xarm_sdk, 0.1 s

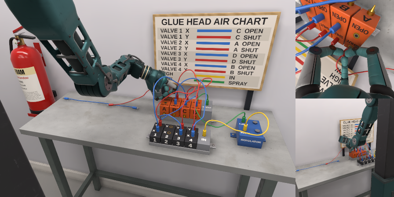R 599 -94 101, 50 -36 -79, 21 93 -29, 8, tips 0 -13 137, 8 5 134, -13 8 136. Base. Camera -189 -326 534, 80 35 -48, 37 -93 -5
arm.set_servo_cartesian([598.5, -93.6, 101.0, -159.7, 32.8, 178.8])
arm.set_gripper_position(48)
arm.move_thumb(0.0, -12.5, 136.8)
arm.move_index(8.1, 4.7, 133.6)
arm.move_middle(-13.4, 7.8, 136.3)
base.move(0.0, 0.0, 0.0)

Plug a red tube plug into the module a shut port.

arm.set_servo_cartesian([601.0, -93.8, 99.7, -159.8, 32.8, 178.8])
arm.set_gripper_position(0)
arm.move_thumb(0.0, -8.6, 134.3)
arm.move_index(7.5, 4.1, 133.3)
arm.move_middle(-8.4, 4.7, 133.2)
